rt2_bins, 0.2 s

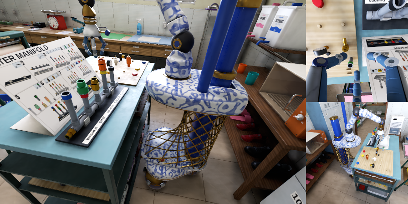R 532 2 979, -1 3 -100, 56 83 2, 56, tips 0 -36 146, 31 18 146, -31 18 146. Base. Camera 99 754 1235, 9 -81 -58, -99 -16 6

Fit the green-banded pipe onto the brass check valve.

0 150 109 109 126 128 130 154 128 128 128 128 128 128 128 128 128 128 128 128
